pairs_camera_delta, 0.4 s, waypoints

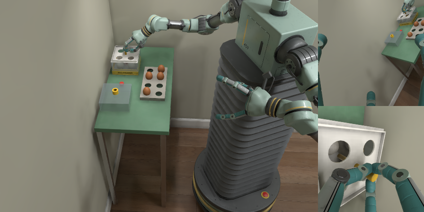R -190 -329 1848, -73 52 43, -64 -75 -17, 9, tips 0 -5 146, 5 5 147, -23 12 146. L 226 -42 1072, -76 -28 59, 65 -42 64, 142, tips 0 82 147, 71 -41 147, -71 -41 147. Base. Camera 1217, -1 -70 -71

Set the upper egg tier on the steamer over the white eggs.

R: position x=+0 y=+0 z=+0 rotation rx=+0.0 ry=-0.1 rz=+0.1 grip=+2 thumb thumb_x=+0 thumb_y=-2 thumb_z=+0 index index_x=+2 index_y=+1 index_z=+0 middle middle_x=-2 middle_y=+1 middle_z=+0 | L: position x=+0 y=+0 z=+0 rotation rx=+0.0 ry=-0.1 rz=+0.1 | base forward=+0 left=+0 turn_left=+0.0
